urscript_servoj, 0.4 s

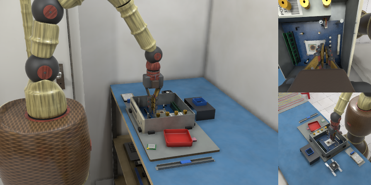R joints -14 11 39 98 0 32 102, 517 119 53, 0 0 -100, -100 -4 0, 4. Torso joints 250. Camera 184 -1145 686, 19 90 -39, 98 -20 1
servoj([-0.2394, 0.1972, 0.6750, 1.7124, -0.0046, 0.5520, 1.7765])
rq_move(248)
set_torso([0.250])

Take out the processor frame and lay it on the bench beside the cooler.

servoj([-0.2388, 0.1790, 0.6630, 1.7183, -0.0045, 0.5753, 1.7760])
rq_move(255)
